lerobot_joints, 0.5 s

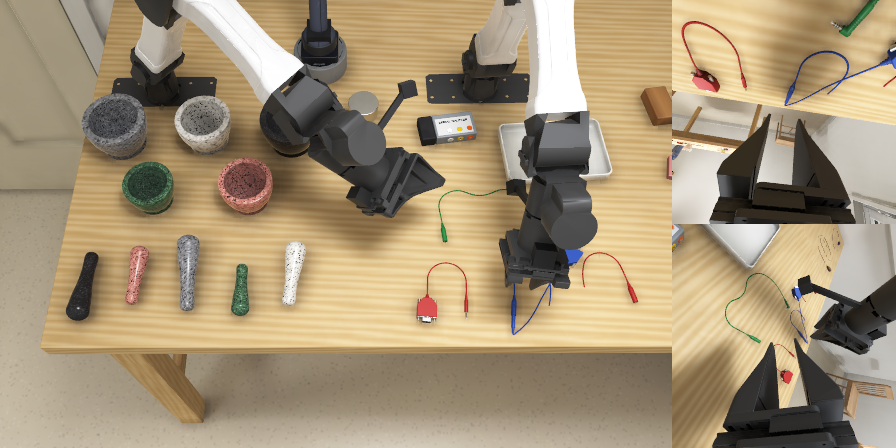R joints 49 27 89 16 69 92, 348 180 942, 19 76 -62, 46 49 74, 26. L joints -4 15 102 31 83 -7, 484 311 869, 53 -9 -85, 11 99 -4, 34. Camera 896 57 1832, -47 -2 -88, 0 100 -2
{"right_j1.pos": 48.5, "right_j2.pos": 27.4, "right_j3.pos": 88.7, "right_j4.pos": 15.6, "right_j5.pos": 68.9, "right_j6.pos": 91.6, "right_grip.pos": 35, "left_j1.pos": -3.5, "left_j2.pos": 15.1, "left_j3.pos": 102.4, "left_j4.pos": 30.9, "left_j5.pos": 82.9, "left_j6.pos": -7.4, "left_grip.pos": 45}

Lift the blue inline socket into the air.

{"right_j1.pos": 52.5, "right_j2.pos": 31.1, "right_j3.pos": 87.0, "right_j4.pos": 7.7, "right_j5.pos": 72.3, "right_j6.pos": 98.7, "right_grip.pos": 31, "left_j1.pos": -3.5, "left_j2.pos": 15.1, "left_j3.pos": 102.4, "left_j4.pos": 30.9, "left_j5.pos": 82.9, "left_j6.pos": -7.4, "left_grip.pos": 45}
